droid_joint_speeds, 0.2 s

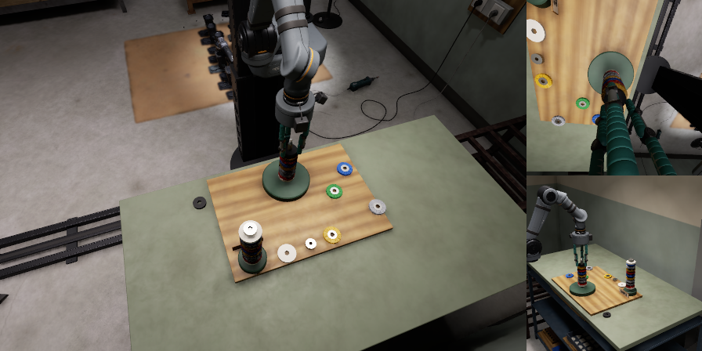R joints 40 -40 19 117 -13 51 22, 493 -103 207, 0 1 -100, -60 -80 -1, 44. Torso joints 806. Base. Camera 1012 -372 914, -53 19 -83, 33 94 0

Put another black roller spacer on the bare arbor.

[0.00, -0.01, 0.02, 0.06, 0.02, -0.13, 0.06, 0.57, 0.000, 0.000, 0.000, 0.00]
